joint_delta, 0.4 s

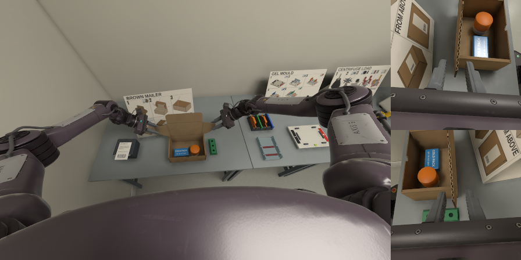R joints 80 38 -127 67 -12 43 -129, 551 -151 177, 0 72 -69, 100 0 0, 32. L joints 62 41 -88 56 -52 36 -164, 551 188 175, 0 -72 -70, -100 0 0, 30. Torso joints 912. Base. Camera 126 -5 829, 53 -4 -85, -8 -100 0

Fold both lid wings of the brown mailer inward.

R486487505491506491503500 L501489478499529504518500 B500500500
